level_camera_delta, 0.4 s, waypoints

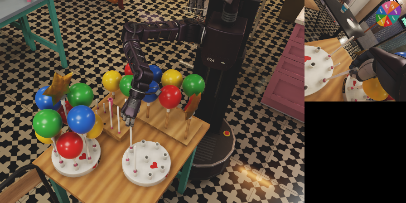R -45 964 758, -15 99 -4, -31 -9 -95, 1, tips 13 31 104, 20 44 105, 6 46 105, -8 35 51, -18 33 47. Base. Camera 1204, 3 74 67, 100 -4 0

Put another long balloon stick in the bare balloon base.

R500500500500500500501t500499500i500501500m500501500r500500500l500500500
